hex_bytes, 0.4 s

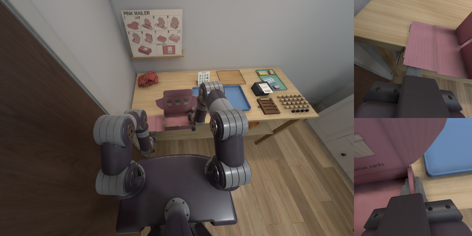R 120 790 523, -7 72 69, 100 0 9, 13. L -205 850 393, -8 59 80, 99 0 11, 0. Base. Camera 1622, 0 85 52, 100 0 0

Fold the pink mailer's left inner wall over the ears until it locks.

7FD8047FA800800800F59AAF89261E7FE80A808FFF800800800
